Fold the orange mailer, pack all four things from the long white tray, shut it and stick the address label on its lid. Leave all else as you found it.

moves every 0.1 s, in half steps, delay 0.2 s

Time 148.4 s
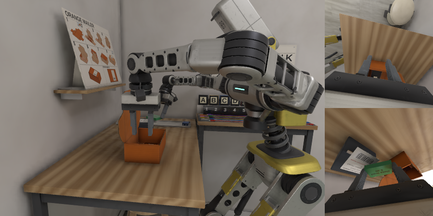C510 R488561510469587461579500438070e563516576 L480550403502600509401500514040e534493352

R499498391498470499500e412466462
R483498391498474499500e402466446
R474498392499476502500
R470498394499478502500
R470498394500480500500
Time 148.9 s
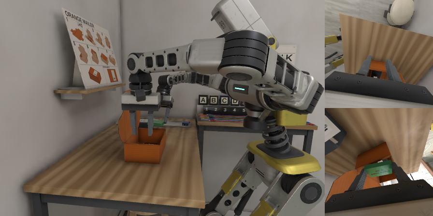C510 R489561481483587454594500466070e542508567 L480550403502600508401500514040e534493352

R470500394500478500500
R472508398499478502500e432496416
R478542423499484502500e449512433
R487574453499492502500e467526455
R492580481
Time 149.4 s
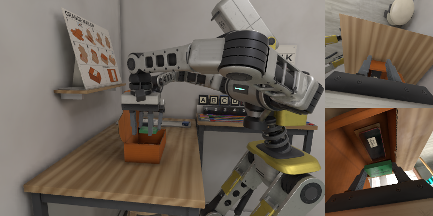C510 R481562453493587451599500485070e520504545 L480550403502600509401500514040e534493352

R497566497
R499546502500500500500
R499532502500500500510
R499518502500500500509
hold
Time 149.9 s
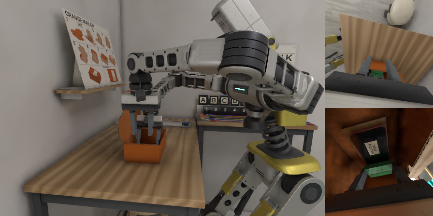C510 R480579449494587451599500487070e514511538 L480550403502600509401500514040e535493352

hold
hold
hold
R500464500
R500426500
R501408498
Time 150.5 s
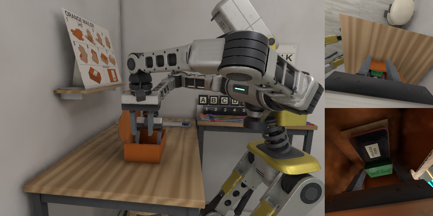C510 R480580449494587451599500487079e514512538 L480550403502600509401500514040e534493352

R502418504503500500497
R507448529510506498500
R516480559518512494496
R523498586525518492500e529470534
R526500598529520490497
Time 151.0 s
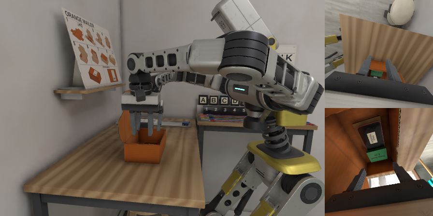C510 R481561453493589455599500484072e517504541 L480550403502600509401500514040e534493352

R527500604532520490500
R528500605533520491496
R530500606533522491500
R530498606532522490500e536488532
R530500606527526489500e541494536
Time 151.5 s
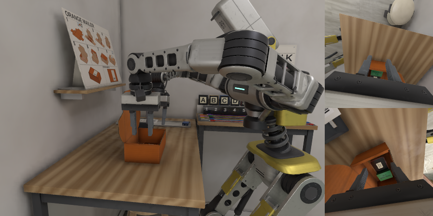C510 R488561479495598481594499466065e526498551 L480550403502600509401500514040e534493352

R534500605522530492500e550502543
R538502603512538494500
R541502602505544497497
R543502602501546498500
R542502601501546498500
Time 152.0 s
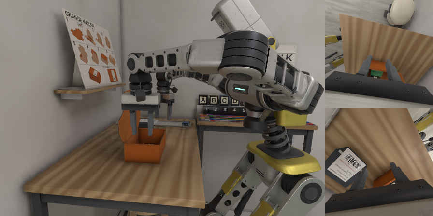C510 R497561507500600500580500440065e539499563 L480550403502600509401500514040e534493352

R543502599501546498500
R543502599503546500500
R546504599502548501500
R549508599500550500500
R554514595501556498500
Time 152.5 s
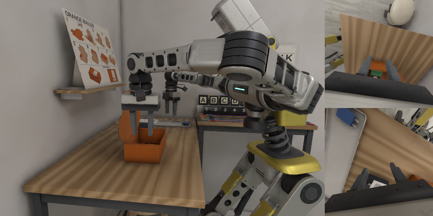C510 R509561533500600500549500413062e564514576 L480550403502600509401500514040e534493352

R558520591501562498500e590552493
R560524588501566498500e591530489
R562526586501566498500e594510486
R556524577501560498500e584492486
R545518562503548500500e567480487
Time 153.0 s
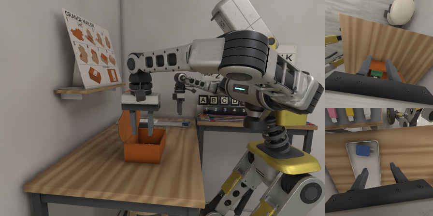C510 R524566557500600499496499400062e589530576 L480550403502600509401500514040e534493352

R527510537503528500500
hold
hold
hold
R500500500500500500500
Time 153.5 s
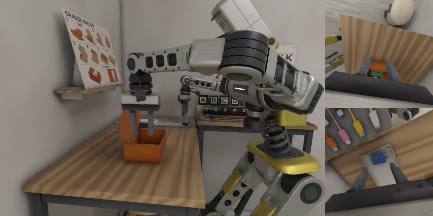C510 R532569568500600500467500406062e603527573 L480550403502600509401500514040e534493352

R500504500
R501524498
R503544500500502500500
R502554501
R500554500500502500500
R501546498e504506498
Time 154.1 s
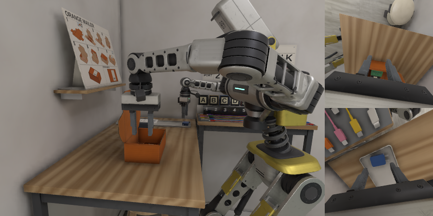C510 R532574568500600500467500406062e603527573 L480550403502600509401500514040e534493352

R501532498
R500518500
R499508502500500500485
hold
R500502500
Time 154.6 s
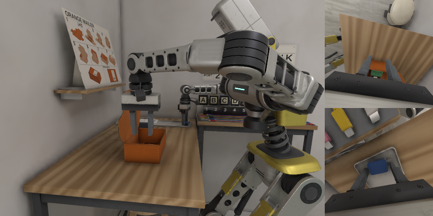C510 R532584568500600500466500406062e604528573 L480550403502600509401500514040e534493352

hold
R500504500500500500490
R500504500500500500490
R500502500500500500490
hold
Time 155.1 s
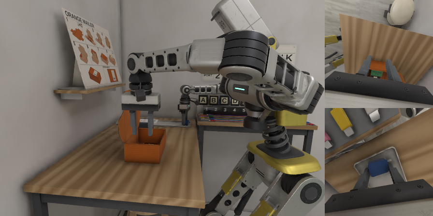C510 R532584568500600500466500406051e604527573 L480550403502600509401500514040e534493352

R500496500
R500472500
R501448498
R501458498
hold
hold
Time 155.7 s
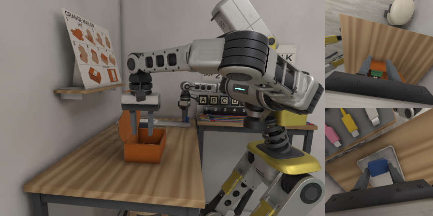C510 R532577568500600500466500406051e604527573 L480550403502600509401500514040e534493352

hold
R487474484
R474450469500498500500e467496512
R464444453500484500500e449496515
R457454445500466500500
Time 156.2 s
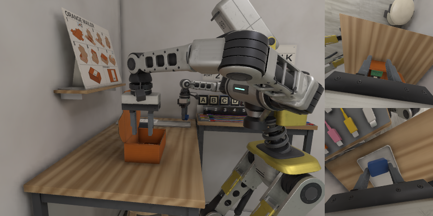C510 R530573566500600500466500406051e603526573 L480550403502600509401500514040e534493352

R454466439500448500500
R452476438498438499500
R454482437498432499500
R453486434500432500500
R455490422499440502500
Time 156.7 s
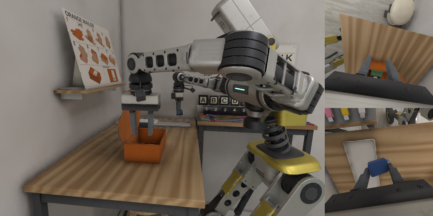C510 R519563551500600500506500400051e586522577 L480550403502600509401500514040e534493352

R454492411499446502500
R453494403500450500500
R455498399500452500500
R455500399497454500500e403468468
R455498399497454500500e405464459
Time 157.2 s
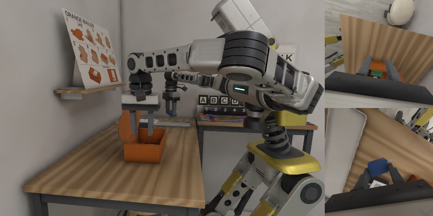C510 R506561528500600501556500417051e563515576 L480550403502600508401500514040e534493352

R455496399499454502500
R457498398500454500500
R459498398500458500500
R459498398499460502500
R462496397499464502500
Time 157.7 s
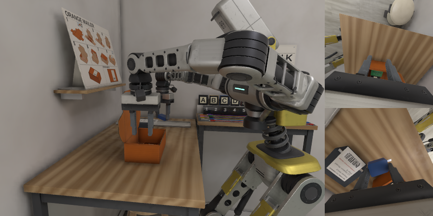C510 R495561501501600500586499448051e536507563 L480550403502600509401500514040e534493352

R465496397499466502500e433484415
R465500397499468502500e441484411
R467510401499468502500
R475544426500476500500
R484574456500488500500
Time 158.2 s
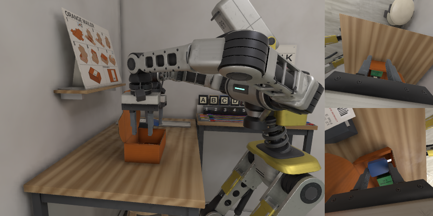C510 R485560473500600500598500478051e517504541 L480550403502600508401500514040e534493352

R491578482499496502500
R498564496
R500546500
R500532503500500500510
R499518502500500500506
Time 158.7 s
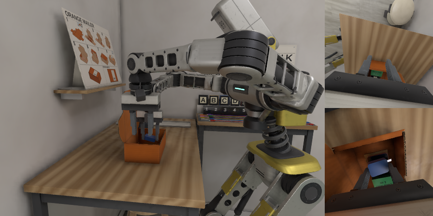C510 R482577465500600500599500487051e510511530 L480550403502600509401500514040e534493352

hold
hold
hold
hold
hold
hold
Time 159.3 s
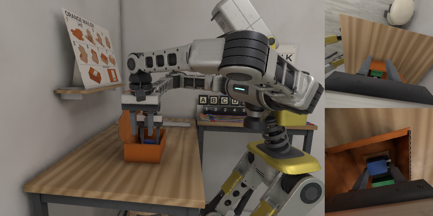C510 R482580465500600500599500487057e510513530 L480550403502600509401500514040e534493352

hold
hold
R499464502
R499428502
R500408500
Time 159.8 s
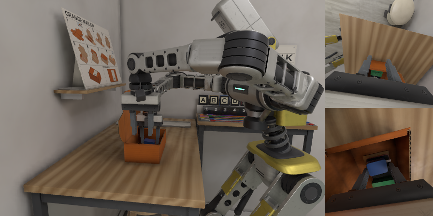C510 R482580465500600500599500487057e510513530 L480550403502600509401500514040e534493352

R503412503500500500496 L497498503503500500503
R506426521 L479488519514500499500
R513438541500500500490 L459476541530498498500
R518436561 L437470555542498496500
R519428569500500500487e538468554 L425474558549500496500
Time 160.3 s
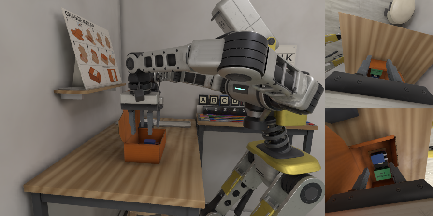C510 R482559467499600500599501487057e512504533 L478549405502599513401500514043e534494353

R506424572 L422492545547500497500
R486426571 L430508529538498497500
R457438566 L457512512523498498500
R435454555502500501500 L485506503
R425480535
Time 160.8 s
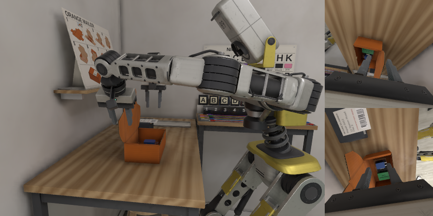C510 R484541484499600499599501487044e521497546 L460545417506587550401499513043e525504365

R430504513 L500500500
R455512502
hold
hold
hold
